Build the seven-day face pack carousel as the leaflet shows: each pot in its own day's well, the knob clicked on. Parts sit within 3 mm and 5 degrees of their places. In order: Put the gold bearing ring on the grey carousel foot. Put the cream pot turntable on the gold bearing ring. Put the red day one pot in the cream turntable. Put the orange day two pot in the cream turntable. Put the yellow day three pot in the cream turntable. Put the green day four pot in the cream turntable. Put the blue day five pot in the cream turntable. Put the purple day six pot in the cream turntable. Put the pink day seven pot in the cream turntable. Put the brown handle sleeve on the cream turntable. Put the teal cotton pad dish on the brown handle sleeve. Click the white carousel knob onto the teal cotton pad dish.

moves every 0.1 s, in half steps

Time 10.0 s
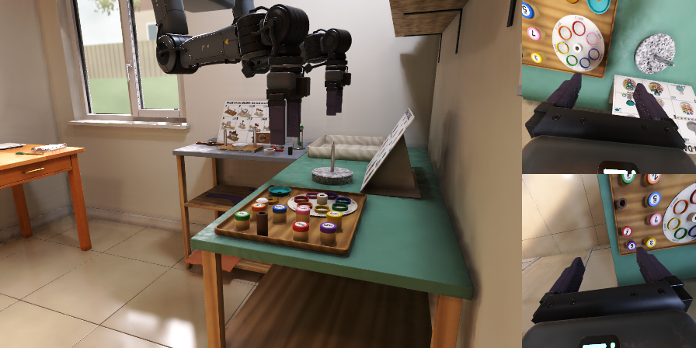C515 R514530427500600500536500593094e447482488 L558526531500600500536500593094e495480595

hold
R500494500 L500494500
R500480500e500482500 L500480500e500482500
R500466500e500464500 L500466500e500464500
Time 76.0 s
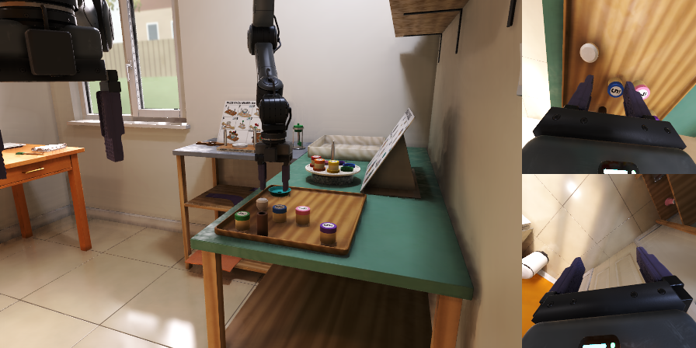C515 R452521335500600500575500566094e420473420 L506574480500600500596500472055e501466555

L426510425500520500500
L432512430500520500500
L440514438500518500500
L451516448499514502500
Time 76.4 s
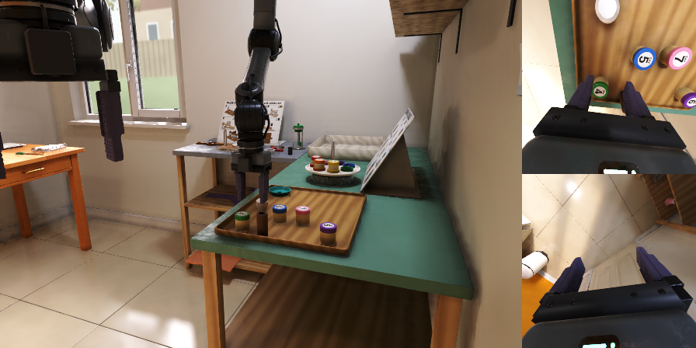C515 R452521335500600500575500566094e420473420 L492577465501600500591499458055e502471541

L461518459499510502500
L475518473500508500500
L484518486
L492512494
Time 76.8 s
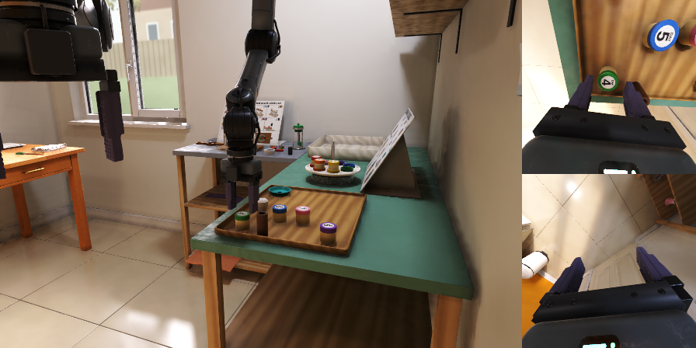C515 R452521335500600500575500566094e420473420 L487581460500600500589500454055e501473533

hold
hold
L502500501
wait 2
L500502500
L500506500
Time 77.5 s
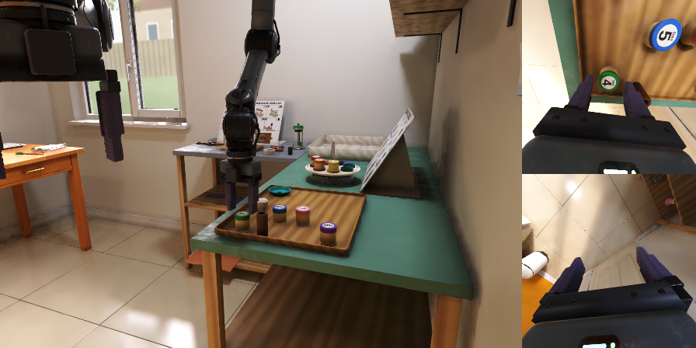C515 R452521335500600500575500566094e420473420 L487581460500600500589500454055e500473532

L502508501
L502510501
L500510500
L498510499
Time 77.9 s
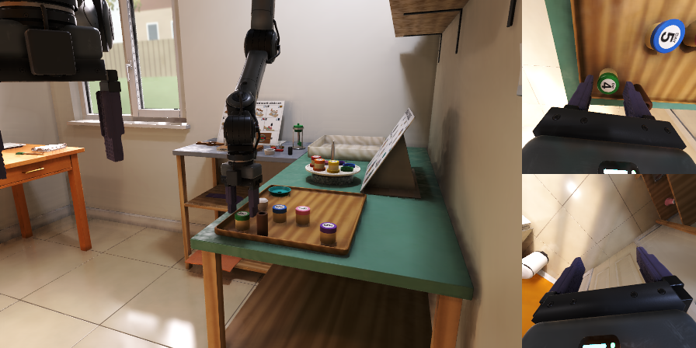C515 R452521335500600500575500566094e420473420 L487583460500600500589500454055e500473531

L500510500
L500512500
L500512500
L500510500
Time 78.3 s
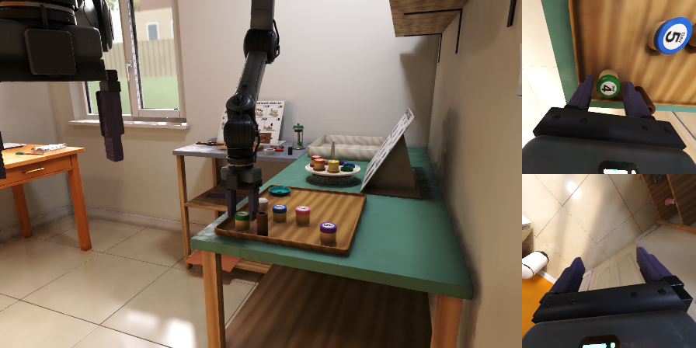C515 R452521335500600500575500566094e420473420 L487586460500600500589500454055e500474529

L499510502
hold
hold
hold
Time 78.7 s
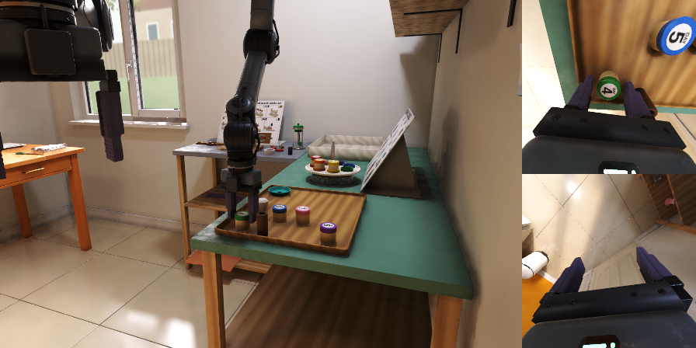C515 R452521335500600500575500566094e420473420 L487587460500600500589500454055e500474528

hold
L500500500500500500460
L500500500500500500460
L500500500500500500460
hold
L500500500500500500460
L500500500500500500490
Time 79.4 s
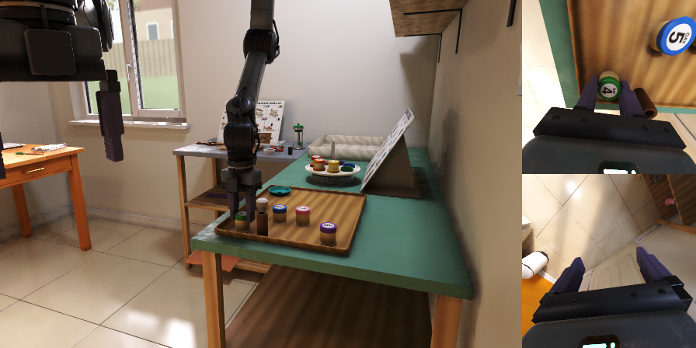C515 R452521335500600500575500566094e420473420 L487587460500600500589500454039e500474528

L500492500500502500490
L502470501500502500490
L510452511
L532450536
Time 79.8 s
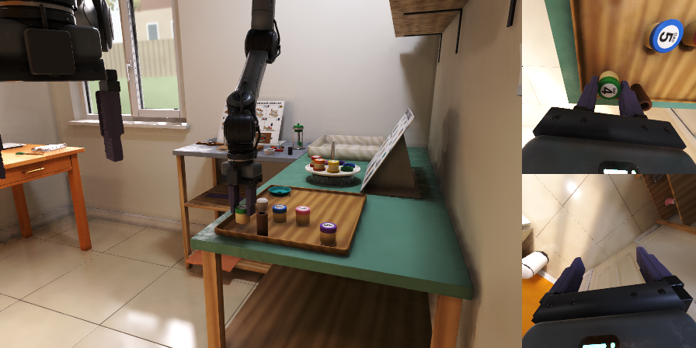C515 R452521335500600500575500566094e420473420 L488583460500600500588500453039e501473533

L552456560500502500500
L565466575500504500500e517474584
L568476578500504500500
L568482578500504500500
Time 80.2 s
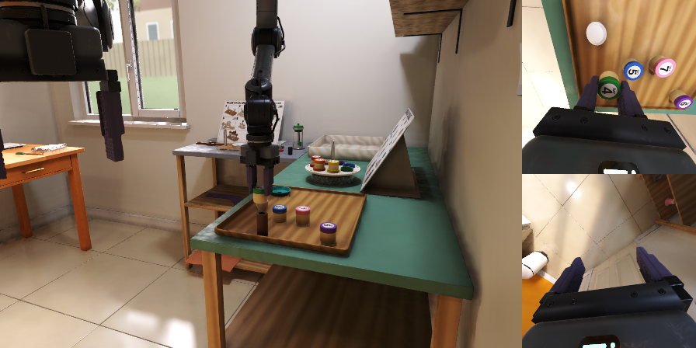C515 R452521335500600500575500566094e420473420 L501573476500600500587500451039e505468551

L572486580
L572486580500502500500
L570486579500504500500
L570488579
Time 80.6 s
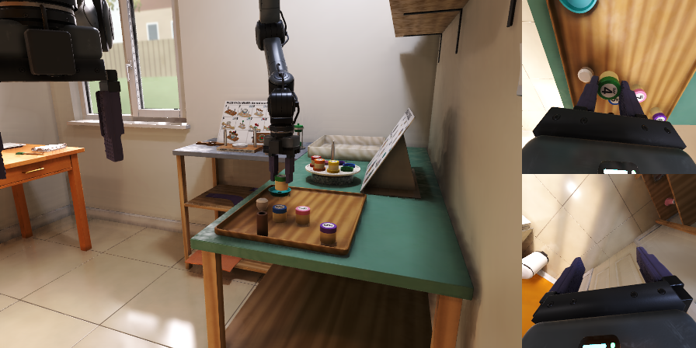C515 R452521335500600500575500566094e420473420 L516570494500600500586500449039e508460565

L570488579500504500500
L568486578500504500500
L570486579502504501500e516466538
L570486579502504501500
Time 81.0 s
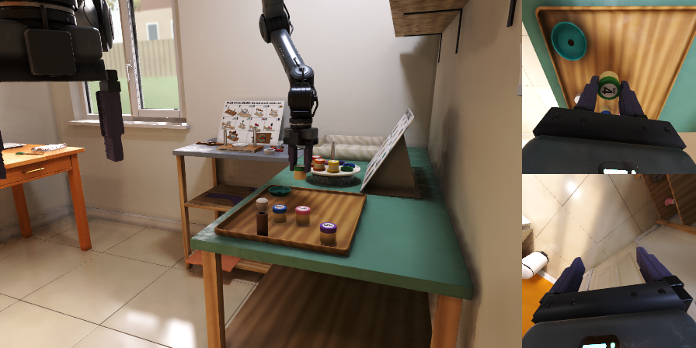C515 R452521335500600500575500566094e420473420 L531567511500600500585500447039e512452575

L567488580500504500500
L569488581500504500500
L570486579500504500500
L569486577
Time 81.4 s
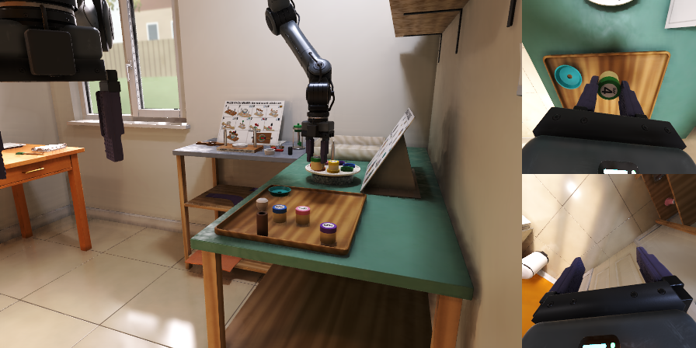C515 R452521335500600500575500566094e420473420 L544564527500600500583500444039e518444582

L570486579500504500500
L570486579
L570486579500504500500e527470514
L566488578
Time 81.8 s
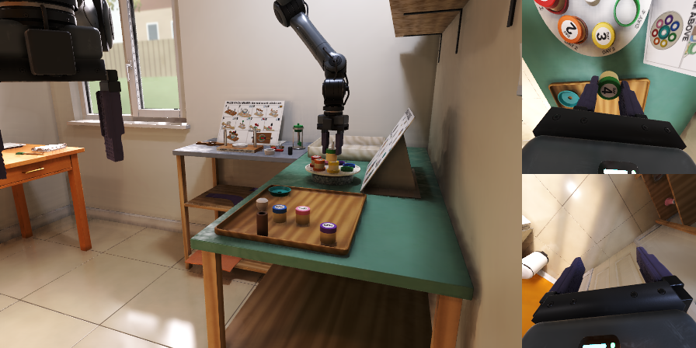C515 R452521335500600500575500566094e420473420 L562561546500600499581500442039e526437586

L563490574503504499500
L559494568
L552498556500502500500
L540504544500502500500
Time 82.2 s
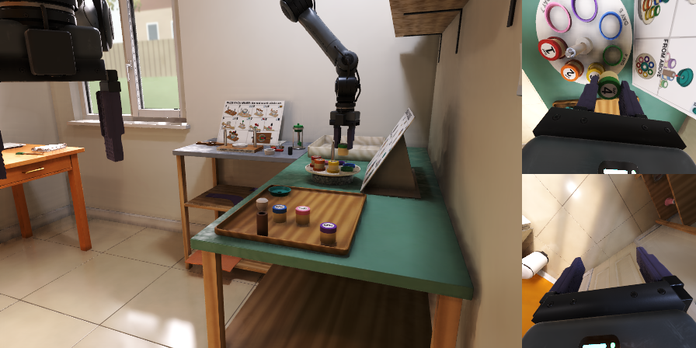C515 R452521335500600500575500566094e420473420 L574560561500600500580500440039e532433586

L528510535
L517514521
L509512510500502500500
hold
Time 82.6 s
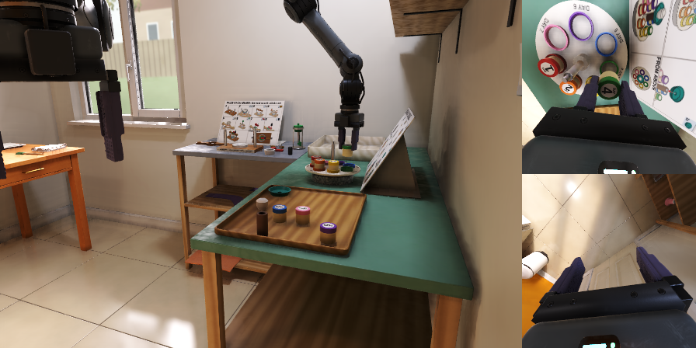C515 R452521335500600500575500566094e420473420 L579562566500600500579500439039e535434584

hold
L500500500
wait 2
L500524500
L500546500
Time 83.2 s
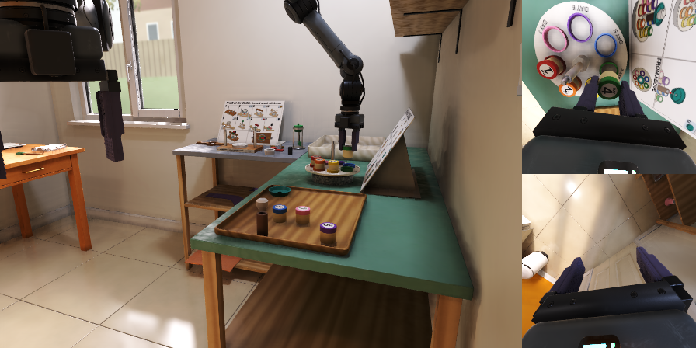C515 R452521335500600500575500566094e420473420 L579564567500600500579500439039e535436582

L501550498
L500544500
L500536500
L500526500
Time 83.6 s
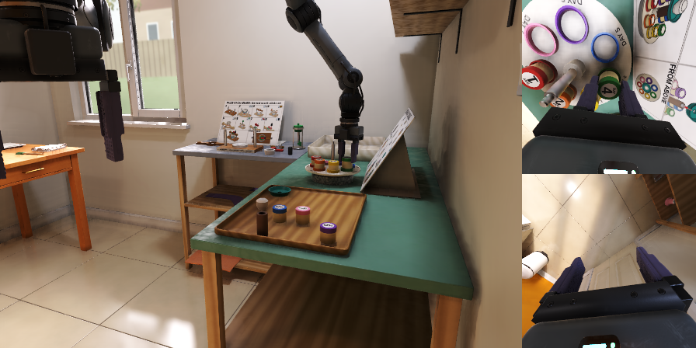C515 R452521335500600500575500566094e420473420 L579574567500600500579500439039e536444576

L502512501
hold
L500500500
hold
L500500500500500500510
L500500500
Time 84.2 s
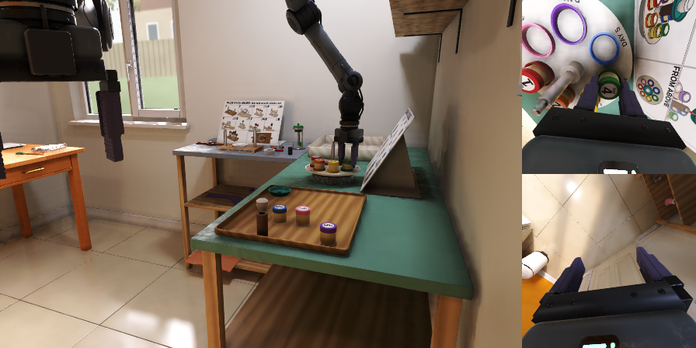C515 R452521335500600500575500566094e420473420 L579576567500600500579500439039e536445574

hold
hold
L500496500
L500476500
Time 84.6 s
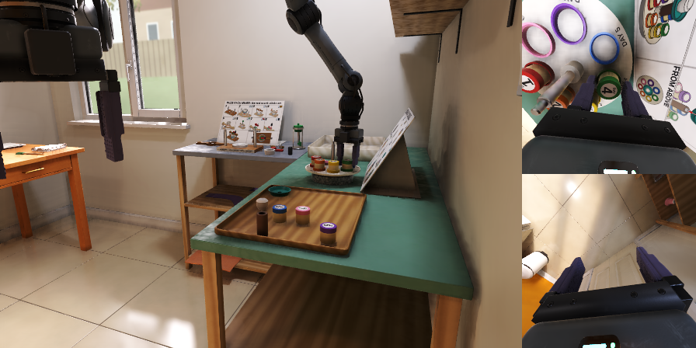C515 R452521335500600500575500566094e420473420 L579576566500600500579500439049e536445574

L496452498
L482438486500496500500
L460442467500494500500e468458547
L435464449500492500500e457478533
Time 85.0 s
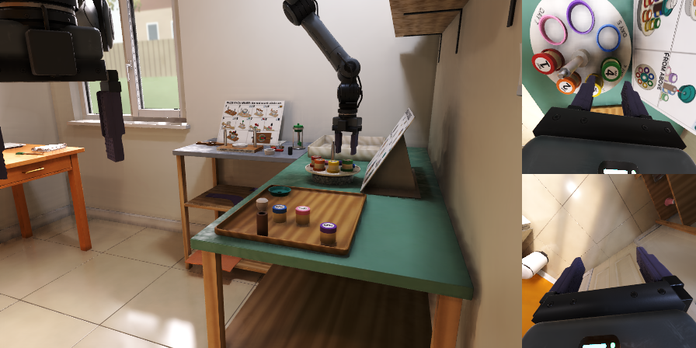C515 R452521335500600500575500566094e420473420 L575564563500600500580500441049e532436584

L417490435500490500503e451498517
L416506428500490500500e452516505
L418514424499490502500e454526495
L424516420497490501500
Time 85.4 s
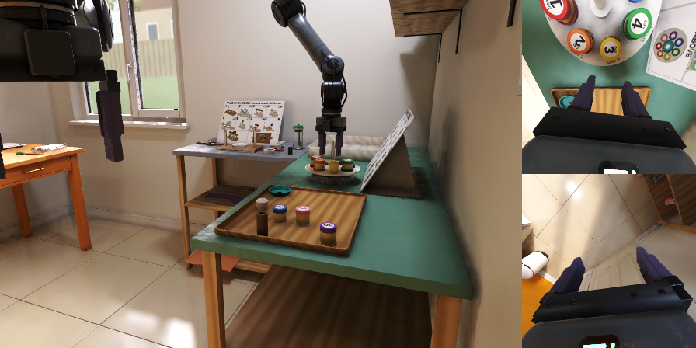C515 R452521335500600500575500566094e420473420 L557564548500600501585500447050e522438586

L431516414498490499500
L434516412500490500500
L440514410500490500500
L442514409500490500500
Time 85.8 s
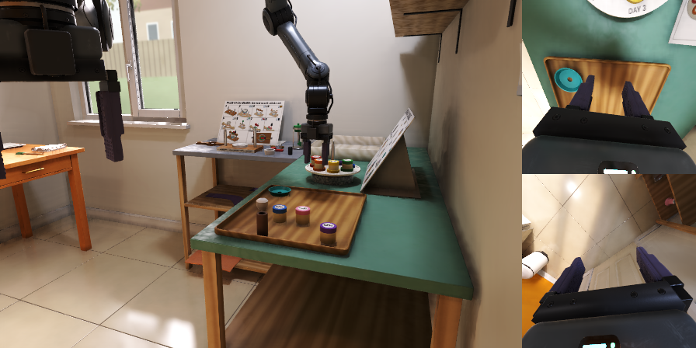C515 R452521335500600500575500566094e420473420 L543567529500600500589500454052e514446580

L443516407500490500500
L446516406500490500500
L448514405500490500500
L449514403500490500500
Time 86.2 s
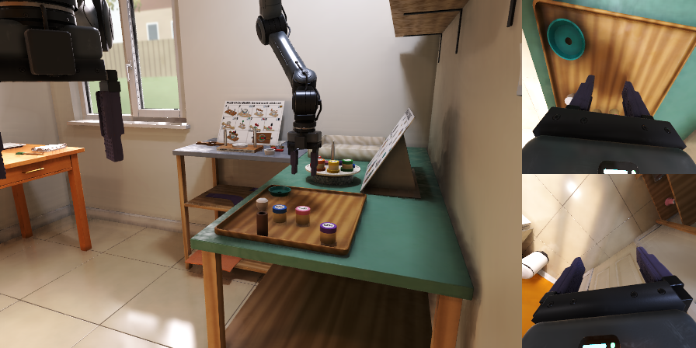C515 R452521335500600500575500566094e420473420 L531571508500600500592500461052e508456571

L448516405500490500500
L449516407500490500500e479538440
L451516408500490500500
L454518416500490500500
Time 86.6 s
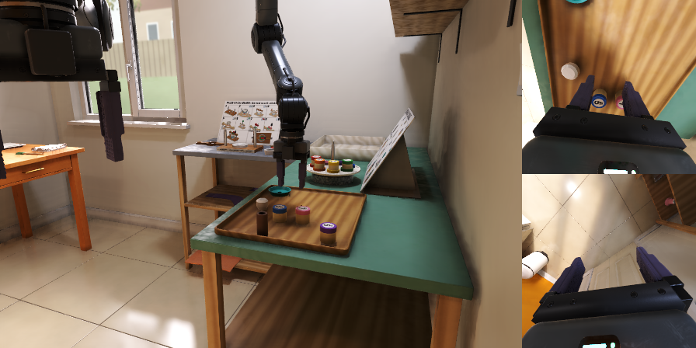C515 R452521335500600500575500566094e420473420 L520574487500600500595500468052e504465557

L462520428498492499500
L470520445498494499500
L478522457500496500500
L486520472
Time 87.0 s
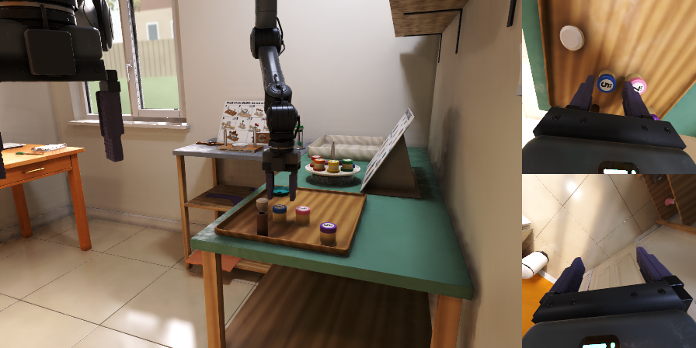C515 R452521335500600500575500566094e420473420 L513579474500600500596500473052e504470546

L493516486
L497510497
hold
hold
